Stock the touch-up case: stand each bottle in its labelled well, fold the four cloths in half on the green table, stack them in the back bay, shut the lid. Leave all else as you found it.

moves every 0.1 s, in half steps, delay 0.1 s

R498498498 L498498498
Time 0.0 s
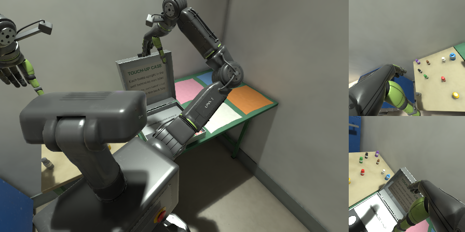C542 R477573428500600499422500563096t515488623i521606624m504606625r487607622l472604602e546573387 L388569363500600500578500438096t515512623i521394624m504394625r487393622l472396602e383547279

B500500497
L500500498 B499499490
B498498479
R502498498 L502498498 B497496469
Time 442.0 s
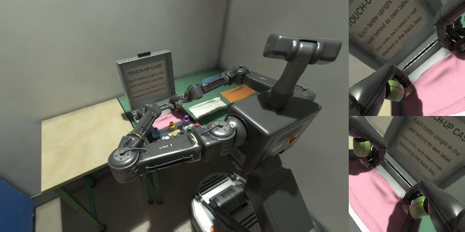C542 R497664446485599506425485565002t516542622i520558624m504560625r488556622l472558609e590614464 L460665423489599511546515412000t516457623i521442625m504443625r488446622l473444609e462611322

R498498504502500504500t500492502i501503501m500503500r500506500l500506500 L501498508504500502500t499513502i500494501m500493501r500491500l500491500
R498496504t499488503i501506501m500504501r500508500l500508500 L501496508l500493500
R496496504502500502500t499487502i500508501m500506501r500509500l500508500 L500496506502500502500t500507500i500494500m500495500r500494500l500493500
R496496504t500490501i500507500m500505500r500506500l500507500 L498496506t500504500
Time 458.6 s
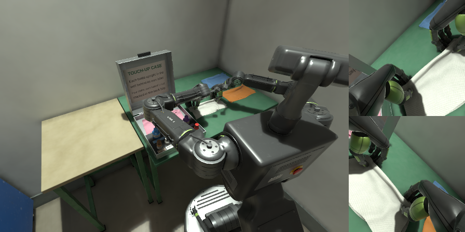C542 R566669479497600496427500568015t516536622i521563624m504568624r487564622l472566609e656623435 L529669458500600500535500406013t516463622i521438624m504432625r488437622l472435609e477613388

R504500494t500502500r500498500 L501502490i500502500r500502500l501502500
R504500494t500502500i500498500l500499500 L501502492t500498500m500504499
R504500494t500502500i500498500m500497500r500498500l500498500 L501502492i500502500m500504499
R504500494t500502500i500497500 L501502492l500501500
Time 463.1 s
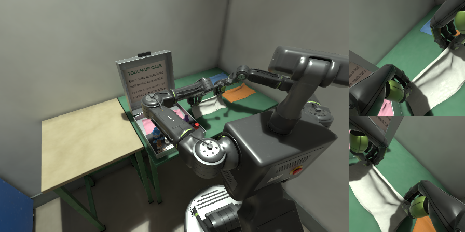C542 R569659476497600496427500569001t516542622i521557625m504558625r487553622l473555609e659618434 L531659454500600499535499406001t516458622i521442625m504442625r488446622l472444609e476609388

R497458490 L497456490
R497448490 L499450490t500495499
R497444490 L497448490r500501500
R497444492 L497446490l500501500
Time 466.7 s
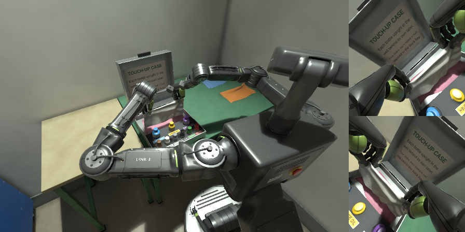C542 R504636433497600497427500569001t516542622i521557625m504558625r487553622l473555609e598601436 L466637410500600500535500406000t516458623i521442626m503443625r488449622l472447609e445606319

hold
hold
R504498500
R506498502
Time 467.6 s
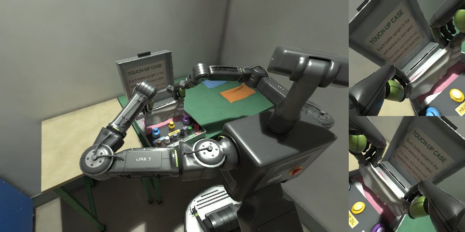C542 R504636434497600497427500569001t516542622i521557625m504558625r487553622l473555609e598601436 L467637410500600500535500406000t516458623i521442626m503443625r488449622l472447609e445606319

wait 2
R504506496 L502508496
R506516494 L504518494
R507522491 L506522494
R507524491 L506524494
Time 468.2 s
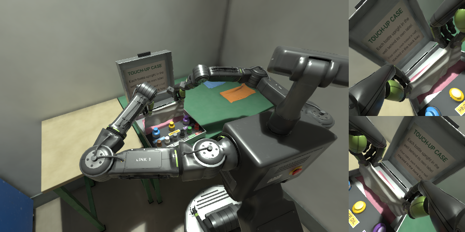C542 R504638433497600497427500569001t516542622i521557625m504558625r487553622l473555609e599602436 L467639409500600500535500406000t516458623i521442626m503443625r488449622l472447609e445606318

R508524493 L505524492
R506524494 L505524492
R506524496500500502500 L504522496502500502500
R504524498e504508502 L502522500
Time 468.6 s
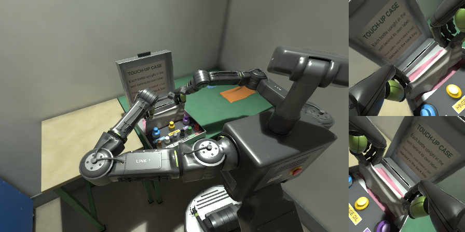C542 R505644432497600497427500569001t516542622i521557625m504558625r487553622l473555609e599606437 L468645408500600500535500406000t516458623i521442626m503443625r488449622l472447609e445607316

R498520504502500502500 L500520504502500502500e504500494
R495516510502500502500 L495518508504500502500e500498496
R493512515502500504500 L491514513506500502500e500500498
R493514517502500504500 L493514515504500502500i500508498
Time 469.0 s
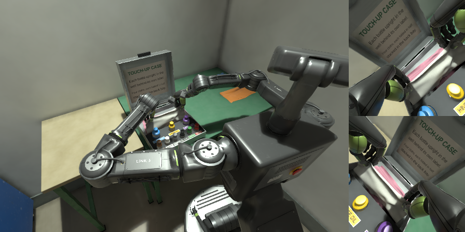C542 R504649433495600498427498569001t516542622i521557625m504558625r487553622l473555609e600607437 L467649409499600502535502406000t516458623i521442626m503443625r488449622l472447609e445608316

R493512517502500504500 L493510517504500502500
R493512517504500504500 L493512515504500502500
R493514515504500504500 L493514513504500502500t500492497i499508497m501504498r500501500
R493516515502500504500 L493514513504500502500l500501500
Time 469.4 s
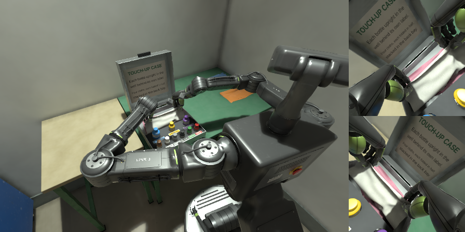C542 R502652437493600500427495569001t516542622i521557625m504558625r487553622l473555609e600610437 L465653413498600505535505407000t516458623i522443626m503443625r488449622l472447609e445609317

R493516513502500504500 L493514513504500502500
R495516512504500504500 L493516513504500502500
R495516512504500504500 L495516510504500502500
R495516512504500504500 L495516510504500504500
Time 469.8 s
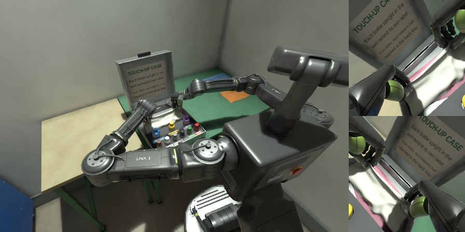C542 R500656440490600502427492568001t516542622i521557625m504558625r487553622l473555609e599613436 L463657416497600508535508407000t516458623i521443626m504444625r488450622l472448609e445610318

R495516512502500504500 L495516512504500504500
R495516512502500504500 L495516510504500502500
R497518512502500504500 L495516510506500502500
R497514510504500504500 L495514508
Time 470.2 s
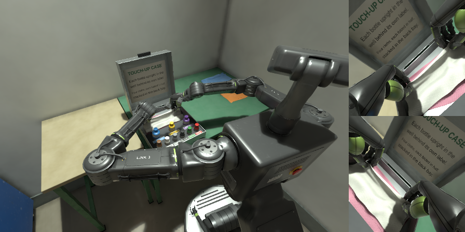C542 R498660443488599504428488568001t516542622i521557625m504558625r487553622l473555609e599616436 L461661419496599511535511407000t516458623i521443626m504444625r488450622l472448609e445611319

R498508506 L498508504
hold
hold
R504496500
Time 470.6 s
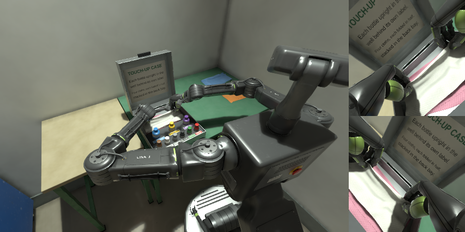C542 R497663444486599506428486568001t516542622i521557625m504558625r487553622l473555609e599618436 L460664420495599512535513407000t516458623i521443626m504444625r488450622l472448609e445612320

L502496500
hold
L502496502
L504496502
hold
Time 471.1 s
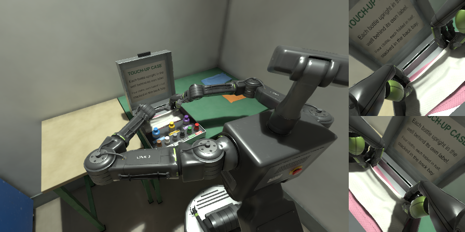C542 R497663445486599506428486568001t516542622i521557625m504558625r487553622l473555609e599617436 L460663421495599512535513407000t516458623i521443626m504444625r488450622l472448609e445612320

hold
hold
R506488494498500500500 L506488494
R507478489498500498500 L507478489498500498500
R509472485498500496500 L509472487496500498500
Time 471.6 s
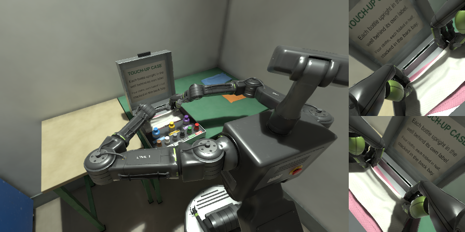C542 R498662444487599505428487568001t516542622i521557625m504558625r487553622l473555609e599617436 L461663421495599512535513407000t516458623i521443626m504444625r488450622l472448609e445612320

R511472483496500496500 L509472487494500498500
R511472485496500496500 L509472487494500498500
R511472487496500494500 L511472487494500498500
R509472485496500494500 L511472487494500498500
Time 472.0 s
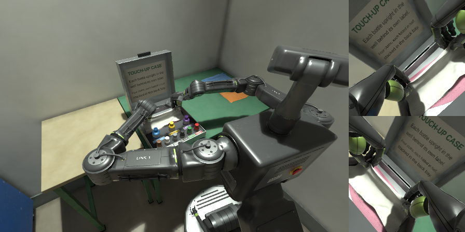C542 R499656441489599503428490568001t516542622i521557625m504558625r487553622l473555609e599614436 L462657418497600509535509407000t516458623i521443626m504444625r488450622l472448609e445610319

R509472485496500496500 L509472485496500498500
R511472483496500496500 L509472485496500498500
R513472483496500496500e500478502 L511472485494500498500
R513474483496500496500 L513474485494500496500
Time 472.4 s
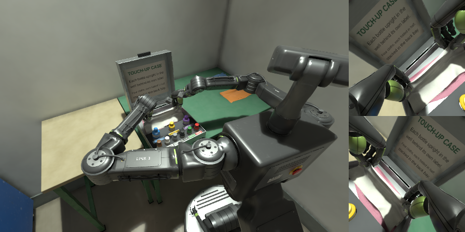C542 R501651438493600499427495569001t516542622i521557625m504558625r487553622l473555609e599610436 L464651415498600505535505407000t516458623i521443626m504444625r488450622l472448609e445609318

R513476483496500494500 L513474483494500496500
R513478481496500494500 L513478481492500499500
R515480481496500494500 L514480479492500499500
R513484483496500496500 L513482481494500498500
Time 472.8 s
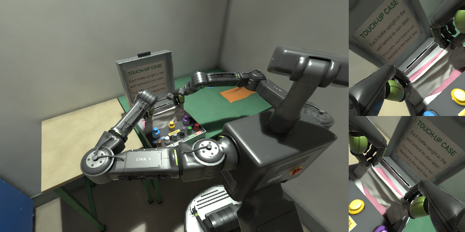C542 R504646434496600496427500569001t516542622i521557625m504558625r487553622l473555609e599606436 L466647411500600500535500406000t516458623i521443626m504444625r488450622l472448609e445608318

R511488485498500496500 L511488483496500498500
R511494485 L511494485
R511496485498498498500 L509496487498500498500
R511500487 L509498487
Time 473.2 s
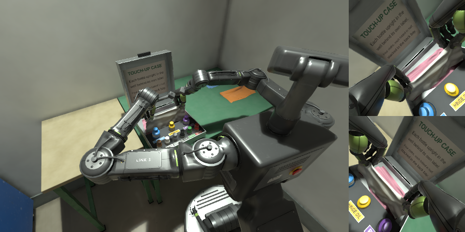C542 R506644430499600494428503569001t516542622i521557625m504558625r487553622l473555609e599605436 L469644407501600497535496407000t516458623i521443626m504444625r488450622l472448609e445607317

R509502489 L509500489498500500500
R504506498 L504504498500500502500
R497508508502500502500 L497508508502500502500
R491508515 L491510515504500502500
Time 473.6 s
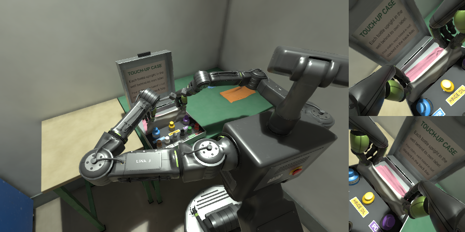C542 R507644429500600493427504568001t516542622i521557625m504558625r487553622l473555609e599605437 L470645406501600496535496407000t516458623i521443626m504444625r488450622l472448609e445607316

R491508519504500504500 L489510517504500502500e500498500
R491510519504502506500 L491510519504500502500e500498500
R491510519504502506500 L491508519506500502500e500500504
R493512517 L491510517506500502500
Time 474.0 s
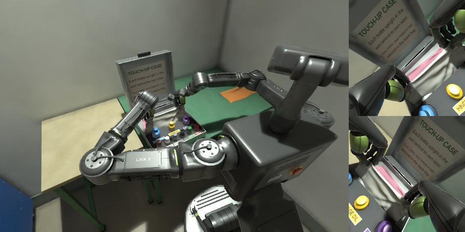C542 R504647433497600496427501569001t516542622i521557625m504558625r487553622l473555609e599607436 L467648410500600499535499406000t516458623i521443626m504444625r488450622l472448609e445607318

R491510517502500504500 L491510517506500502500
R491512519504500504500 L491512517504500502500
R493512517504500504500 L491512517504500504500
R493514517504500504500 L493514515504500504500
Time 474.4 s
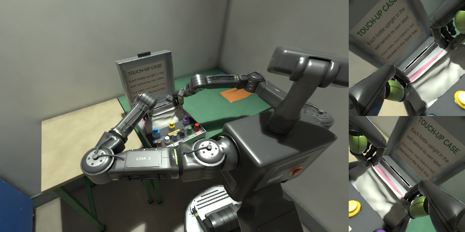C542 R502650437495600498427498569001t516542622i521557625m504558625r487553622l473555609e599610436 L465651414499600502535502406000t516458623i521443626m504444625r488450622l472448609e445608319

R493514515504500504500 L493514515504500502500
R493516515502500504500 L493514515506500502500
R493516515502500506500e502510500 L493516513506500502500
R495518512504500506500e502508500 L493518511504500502500
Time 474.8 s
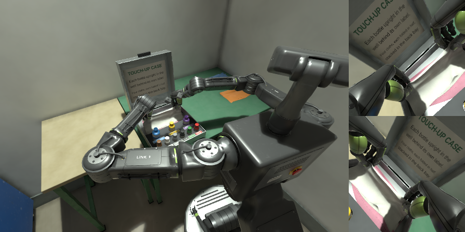C542 R500654441492600500427494569001t516542622i521557625m504558625r487553622l473555609e598612436 L463654418498600506535506407000t516458623i521443626m504444625r488450622l472448609e445609320

R495518512504500504500 L495518510504500504500
R497520510504500504500 L497520510506500504500
R497520508504500506500 L497518508506500502500
R497518508504500506500 L496518506506500502500
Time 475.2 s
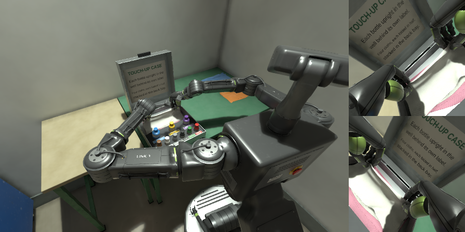C542 R498659444489599503428490568001t516542622i521557625m504558625r487553622l473555609e598614436 L461659420496599509535510407000t516458623i521443626m504444625r488450622l472448609e445610321

R498518506 L496518506506500502500
R500510504502500502500
L502500500
L502496500500500502500
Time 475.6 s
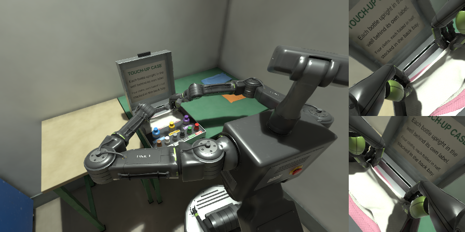C542 R497662445487599506428486568001t516542622i521557625m504558625r487553622l473555609e599617436 L460663422496599513535514407000t516458623i521443626m504444625r488450622l472448609e445611321

hold
hold
R500496500502500502500 L502498502502500502500m500503499
R498496502502500504500 L500496504504500502500t500496499i500505498m500502499r500498500l500497500
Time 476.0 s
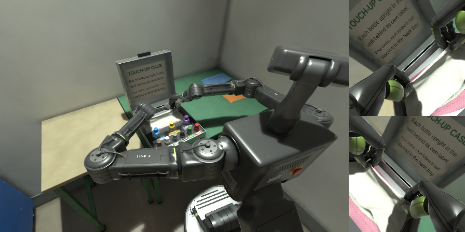C542 R497662445486599506428486568001t516542622i521557625m504558625r487553622l473555609e599617436 L460663422495599513534514407000t516458623i521443626m504444625r488450622l472448609e445611321

R498496502502500506500t500502500i500496499m500499500r500501500l500501500 L500496504506500502500t499503500i500501499m500499500r500493500l499494500
R500496502504500506500t499495501i500502500m500502500r500506500l500506500 L498496504506498502500t499509501i500496499m500495500r500492500l500489500
R498494502504500504500t499491502i500505500m500504500r500509500 L500496504504500502500t499510501i500494500m500494500r500492499l501492500
R498496502504500504500t499488501i500507500m500506500r500509500l500506500 L500496504504500502500t499510501i500493500m500494500r500492500l501493500
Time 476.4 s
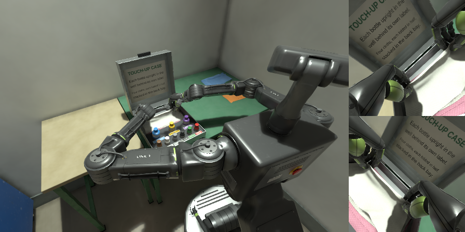C542 R496662446483598508428482567002t516541623i521557625m504558625r487555622l473557609e599618436 L459663423494598517535518408003t516461623i521443625m504442625r488444622l471442609e445612321

R498494502504500504500t500491501i500506500r500507500l500507500 L500496506506500502500i500495500m500496500r500493500l501494500
R498496502502500504500t500493500i500505500m500505500r500506500l500508500 L500496506506500504500t500506500i500495500m500495500r500493500l500493500
R498494504502500506500i500504500m500504500 L500496504506500504500r500495500
R498496504504500504500t500495500i500505500m500505500r500505500l500506500 L500496504t500505500i500495500m500495500r500494500l500495500
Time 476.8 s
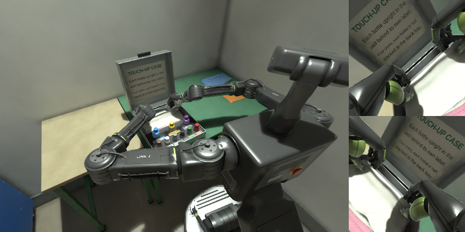C542 R495661447481598511429479567020t515529624i521564625m504564625r487565622l473566609e599619436 L459662425492598520534522409020t515471624i521435625m504436625r488436621l473433609e445612321

R498496502504500504500 L500496504504500502500r500496500
R498496502504500504500 L500496504506500502500
hold
R502496500 L502496500
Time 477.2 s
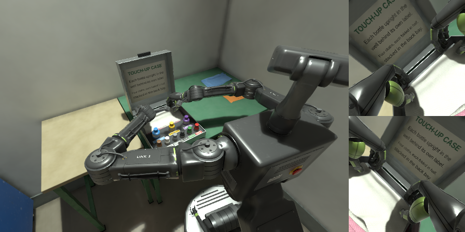C542 R494661448478597514429475566029t515525624i521569625m504569625r487569622l472571609e599619436 L458662426491597524534526409030t515475624i521431625m504431625r488430621l473428609e445612321

hold
hold
L502498500
hold
R502498498
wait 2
L504498498
hold
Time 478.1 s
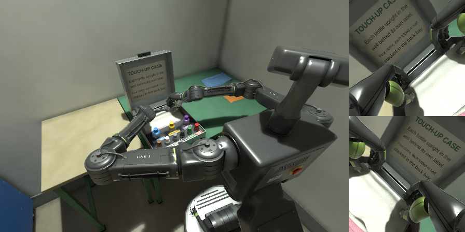C542 R494661448478597514429474566030t515525624i521569625m504569625r487570622l472572609e599619436 L458662426491597524534526410030t515476624i521430625m504431625r488430621l473428609e445613321

L502498498
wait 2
R504486496 L504486496
R507476491 L507476491
R509472491e502480504 L509470489
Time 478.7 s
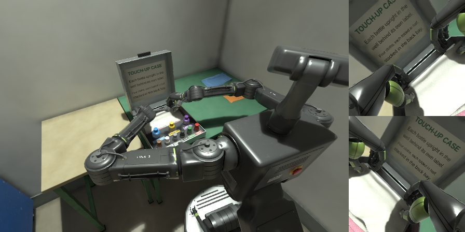C542 R494660448478597514429474566030t515525624i521569625m504569625r487570622l472572609e599619436 L458661426491597524534526410030t515476624i521430625m504431625r488430621l473428609e445612320

R511472491 L509470489
R514470493498500500500 L514470493498500500500
R520470494496500496500 L520472494494500498500
R534468501493500492500 L532468500490500497500
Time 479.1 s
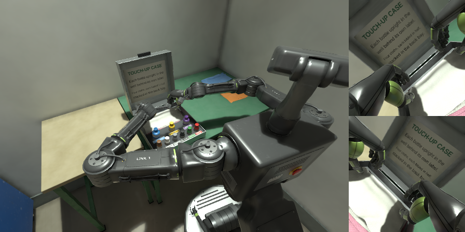C542 R496654446478597513430474566030t515525624i521569625m504569625r487570622l472572609e601615437 L460656424491597524534526410030t515476624i521430625m504431625r488430621l473428609e445611319

R545464507489500489500 L542462503486500495500
R553464510487500485500e513484507 L551460506481500493500e500480550
R557464512487500485500t500499500i500501500m500501500r500501500l500501500 L555462510481500493500t500501500i500499500m500499500r500499500l500499500
R560470518489500489500 L557468516486500495500
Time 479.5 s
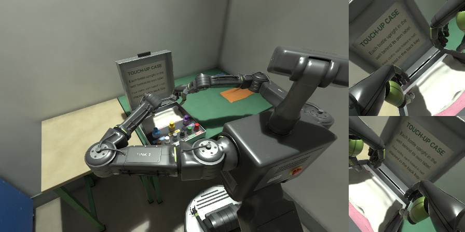C542 R505647447486599506428485568030t515525624i521569625m504569625r487570622l472572609e606611439 L468648424495599514535515407030t515476624i521430625m504431625r488430621l473428609e445608326

R562476527491500493500t500497500i500503500m500503500r500503500l500503500 L560476524488500495500t500503500i500497500m500497500r500497500l500497500
R569484539e561472509 L567482535i500498500r500498500
R572490547t500496500i500504500m500504500r500504500l500504500e571476509 L576490544t500504500i500496500m500496500r500496500l500496500
R574494553 L578494548
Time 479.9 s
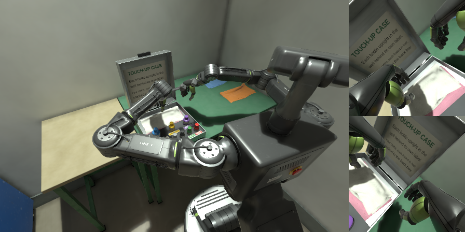C542 R519643453492600500428494569034t515523624i521571625m504571625r487572622l472574609e617607441 L482643429498600505535505407035t515478624i521428625m504428625r488427621l473426609e447605342

R574500553t500495500i500504500m500504500r500504500l500504500 L576498548t500504500i500496500m500496500r500496500l500496500
R572500555 L574498549e536490581
R572498553t500495500i500504500m500504500r500504500l500504500 L576498548t501504500i500497500m500496500r500497500l500496500e544488583
R572496553 L576496550e548490579
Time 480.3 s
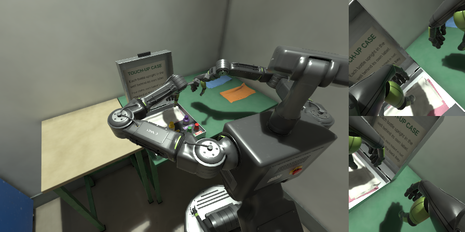C542 R535642465492600500428494569043t515518624i521576625m504576625r487576622l472578609e633607441 L498643440498600505535505407043t514482624i521424625m504424625r488423621l472422609e454604361

R570498555t501496500i500504500m500504500r500504500l500504500 L574498551t500505500i500496500m500496500r500496500l500496500
R567500561502500498500e544502493 L570500553
R559500566e534498493 L569500557
R549504570502498496500 L561504560500496496500t500501500
